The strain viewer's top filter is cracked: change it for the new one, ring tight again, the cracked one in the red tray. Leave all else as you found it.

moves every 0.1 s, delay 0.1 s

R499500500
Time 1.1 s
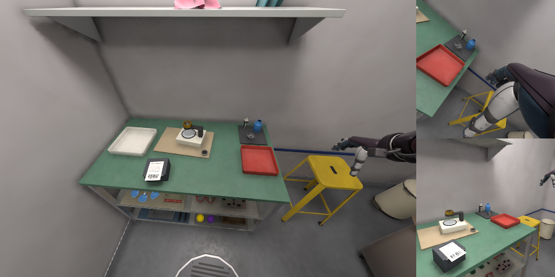C544 R608588319500600500514500599080t513490603i518589604m503590605r489590602l476588586e619551230 E508545

B502502504
B507508513
B515516526
B522524540
R495500506 B528531552
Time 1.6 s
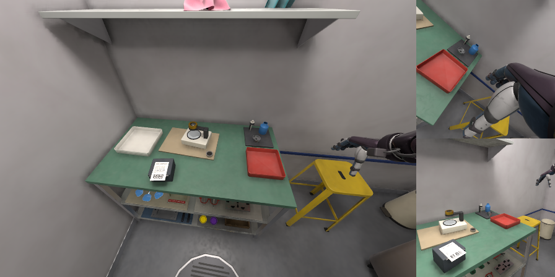C544 R607588319500600501514500599080t513490603i518589604m503590605r489590602l476588586e618551232 E508545

B534538562
B538543569
B540547575
B541549580
B542549580
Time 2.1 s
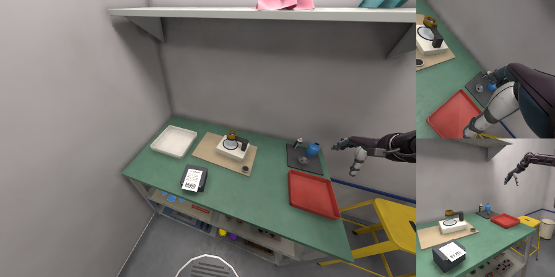C544 R608588319500600500514500599080t513490603i518589604m503590605r489590602l476588586e618551230 E508545

B541548577
B539546573
B535542568
B531535559
B526529548
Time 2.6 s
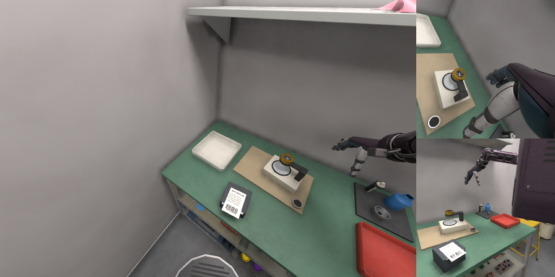C544 R608588318500600500514500599080t513490603i518589604m503590605r489590602l476588586e619551229 E508545

B520521535
B513513522
hold
hold
hold
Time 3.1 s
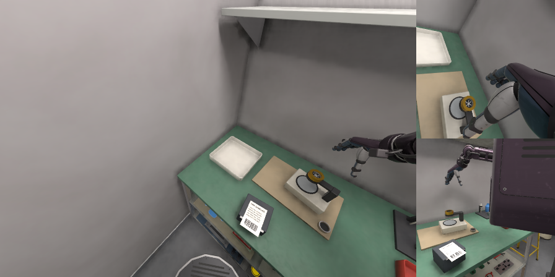C544 R609588318500600500514500599080t513490603i518589604m503590605r489590602l476588586e619551229 E508545

hold
hold
hold
hold
hold
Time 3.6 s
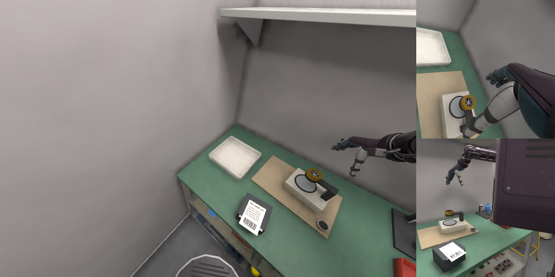C544 R608588319500600500514500599080t513490603i518589604m503590605r489590602l476588586e619551230 E508545

hold
hold
hold
E490501
E466502
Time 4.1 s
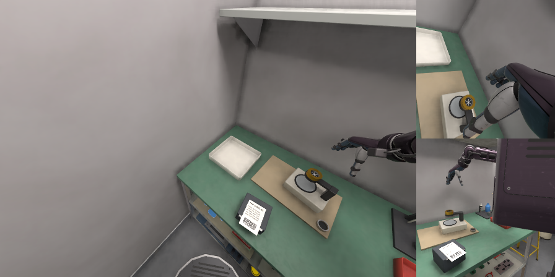C544 R608588319500600500513500599080t513490603i518589604m503590605r489590602l476588586e619551231 E508545

E432504
E400506
E380507
E380507
E398506
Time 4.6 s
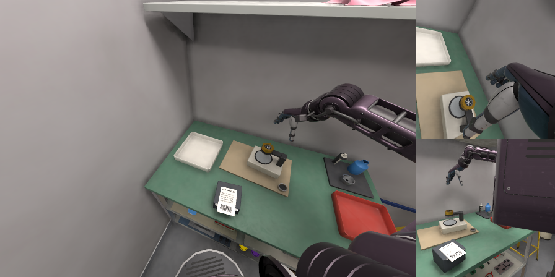C546 R556588358500600500467500594080t513490603i518589604m503590605r489590602l476588586e606551284 E481546

E432504
hold
hold
hold
hold
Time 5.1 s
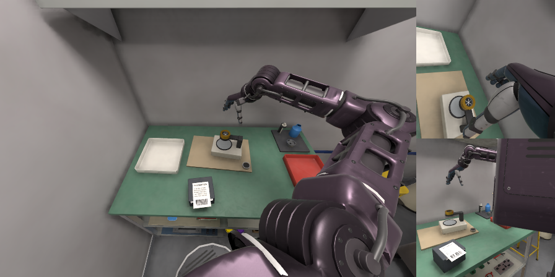C547 R525588368500600500446500584080t513490603i518589604m503590605r489590602l476588586e591550308 E467547

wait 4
Ri501500500r500487501l500496502
Ri502500500m501500500r500463494l502476506
Rm502500500r502448471l505451493
Rr502460456l506451469
Rr502484464l504473462
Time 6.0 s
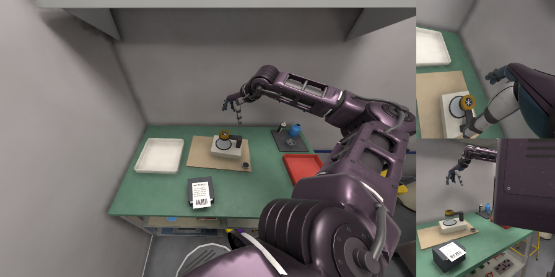C547 R525588368500600500446500584080t513490603i520589604m505590605r491536575l481538579e591550308 E467547

Rr501497484l501494472
Rl500501489
R499500500500501500500r500500498
R499509507500508500500r500501497l500500499
R499519516500518500500l500500499
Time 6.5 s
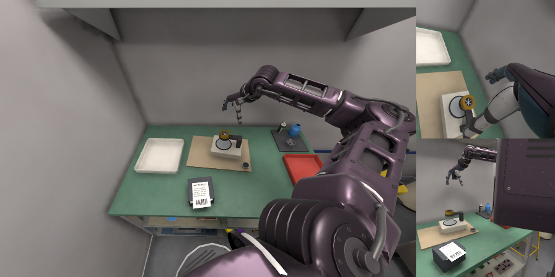C547 R525589369500600500449500586080t513489603i520589604m505590605r492534557l482533551e590550308 E467547

R498525521500527500500r500500498
R498526521500532500500
R498525520500534499500
R498522519501534499500
R498521517501535499500
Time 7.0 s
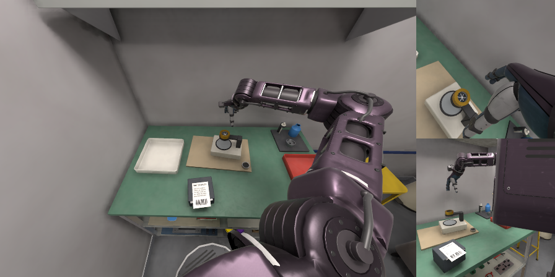C547 R525601379500600499499501600080t513489603i520589604m505590605r492534555l482533550e581549317 E467547

R498520516501535500500e469496522
R499521516501534500500
R499522516501534500500
R499528515500535499500e458503521
R498532515500534499500e451502521
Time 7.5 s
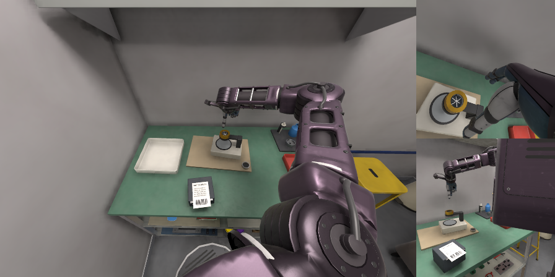C547 R524613387500600499556501583080t513489603i520589604m505590605r492534555l482533550e563548328 E467547

R498537514501529499500e455509516
R499543510501522500500e461519511
R500541504500513500500e474524506
R500532501e484521503
R500518499e494511500
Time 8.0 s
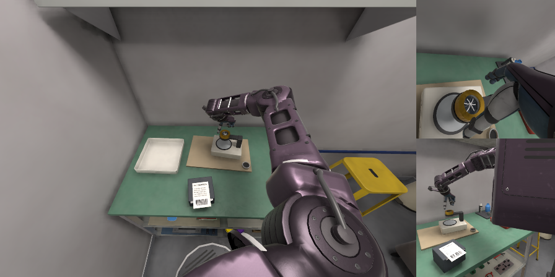C547 R524633392500600499580501560080t513489603i520589604m505590605r492534555l482533550e546557333 E467547

hold
R500500498
hold
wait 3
R499498498
R499498497
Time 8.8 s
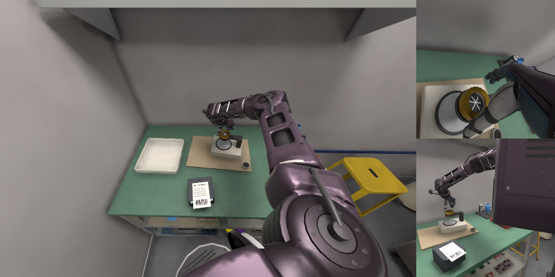C547 R524635392500600499580500560080t513489603i520589604m505590605r492534555l482533550e546557333 E467547

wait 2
R500499499
hold
R500502499t500509501i500488501m500491500
R500510498501500500500t500512501i500485501m500488500
R500515497t500514501i500487500m500488500
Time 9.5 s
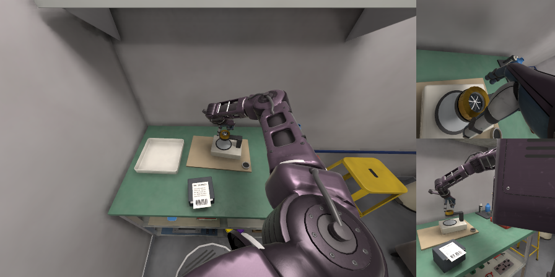C547 R524635392500600499580500560075t513495604i520581606m505584605r492534555l482533550e545558333 E467547

R500513497t500512500i500489500m500488500
R500506499t500512500i500488500m500488500
Rt500507500i500499500m500488500
Rt500505500i500499500m500499500
Rt501521498i499492499m500493498r500500498l500501499
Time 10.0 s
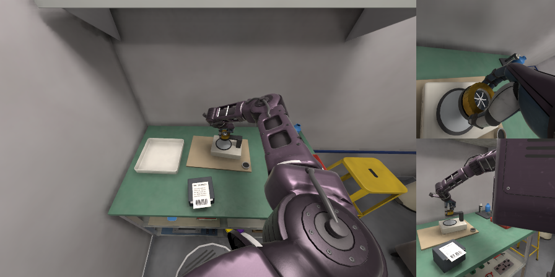C547 R525639392500600500580500560053t513505605i520571605m505571606r492534555l482533550e544560334 E467547

R499500498500498500500t503535493i499483498m500486496l501500498
R500499498500494500500t504541489i498480497m500481495r500500497l501500498
R500499499500488500500t504539489i498479497l501500498
R500499499500481500500t503540488i498478496m500480495r500500498l500500498
R499500499500475500500t501540488m500481495r500500498l500500498
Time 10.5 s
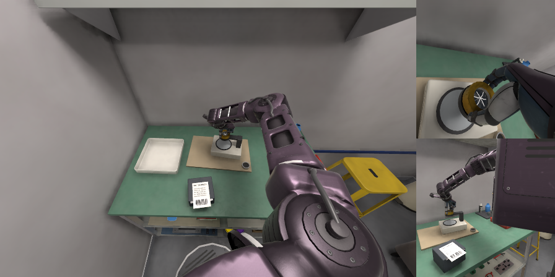C547 R525639392500600500570500571049t517508605i519571605m505570605r492534552l483533547e548559333 E467547

R499500500500469500500t498540488r500500498l500500498e528499492
R498499500500464500500
R498499500500462500500t496540488r500500498l500501498
R499500499501462500500
R499500499501463500500
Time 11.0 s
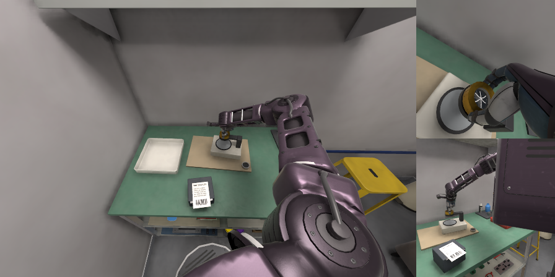C547 R524639392500600500518500598050t512508605i519571605m505570605r492534549l482534544e561558329 E467547

R500500499500463500500r500501499l500501499e520502491
R500500499499463500500
R500500499500468501500e511501494
R500500499501481501500r499501499
hold
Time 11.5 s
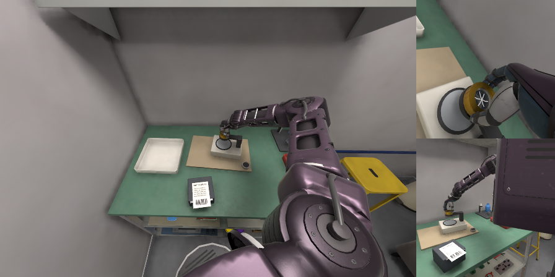C547 R524639392499600500464500593049t510508605i520571605m505571605r492535548l482535543e568558326 E467547

hold
Rt503534492i499481498m500483496r500501499
Rt501515499i500492500m500493499
Rt500499500i500501500m500501500r500499500
Rt500497500i499503500m500503500r500499501
R500500499t500496500i499505500m500504500
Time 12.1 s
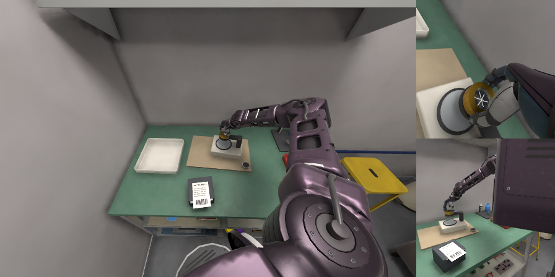C547 R524639392500600500464500593054t511506605i520573605m505573605r492535548l482535543e568558326 E467547

Rt501486499i499513500m500514500r500500502l500500501
Rt501489499i500510500m500511500r500501504l501498503
Rt501495500i500503500m500504500r500499504l500498504
Rt501501500i500498500r500500502l500499502
R499498499r500500502l500500501
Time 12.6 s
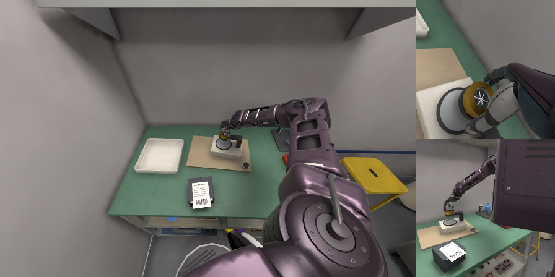C547 R524639392500600500464500593074t512495604i520582606m505583606r492534552l482533547e568558326 E467547

R498497500r500500502l500500501
R498496502
R497496505r500500502l500500501
R496497507l501500501
R497498507r500500501l501500501
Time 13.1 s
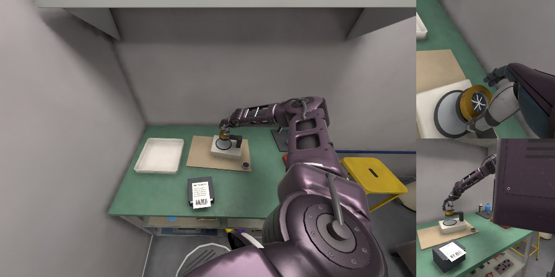C547 R523638394500600500464500593073t512496604i520582606m505582606r492534555l482533548e566558327 E467547

R503499510500501500500r500499501l500500501
R510499513500503500500t501504501l500500501
R512499518500505500500t500506502l500500501
R507499522500505500500t500508502
R499499523501505500500t500510502
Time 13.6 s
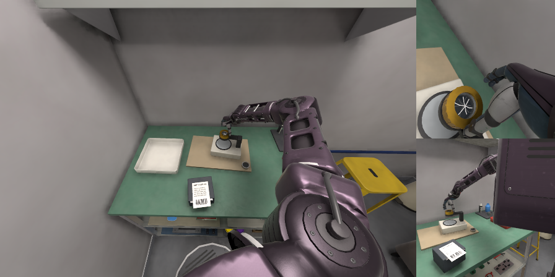C547 R527638402500600499469500595078t511491603i520582606m505582606r492533556l482533550e561559329 E467547

R491500521501505499500t502511502
R483500516501506500500t505510502
R478500509500506500500t507508502
R477499500500506500500t511505502
R479500492501505500500t512499501
